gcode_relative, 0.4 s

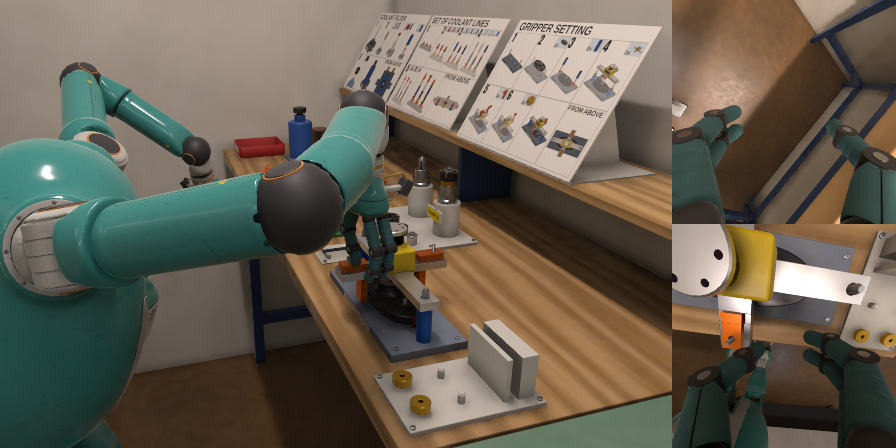R 480 -184 1026, 2 0 -100, 19 -98 1, 42, tips 0 -30 145, 12 29 147, -12 29 147. L 325 533 856, 18 30 -94, 74 58 33, 94, tips 0 56 146, 12 -54 147, -12 -55 147. Base. Camera 178 -997 1417, 28 89 -35, 95 -30 -1

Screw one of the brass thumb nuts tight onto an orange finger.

T1 G91 G1 X-2.5 Y-92.6 Z-36.0 A0.0 B0.3 C18.2 S43.2
T2 G91 G1 X0.0 Y0.0 Z0.0 A0.0 B0.0 C0.0 S94.2
